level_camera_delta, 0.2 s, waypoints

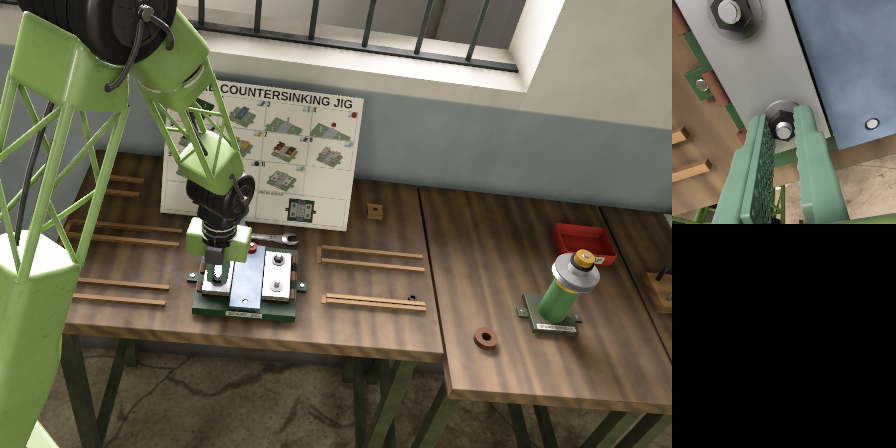R -87 960 826, 0 100 0, 99 0 -10, 16. Base. Camera 1003, 11 68 73, 99 -15 0

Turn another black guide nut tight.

R500500501500542500484 B500500500
